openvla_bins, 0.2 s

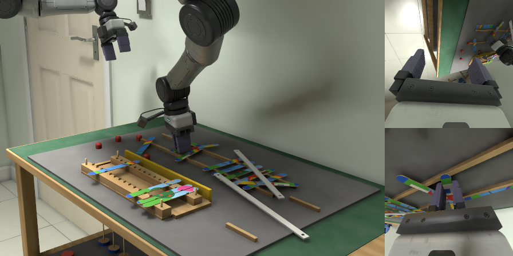R -28 52 1420, 15 93 32, -37 -25 90, 17. L -254 -256 1704, 24 97 -2, 58 -16 -80, 94. Base. Camera 492, 1 -96 -29

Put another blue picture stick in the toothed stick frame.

128 125 127 128 128 129 39 128 128 128 128 128 128 255 128 128 128
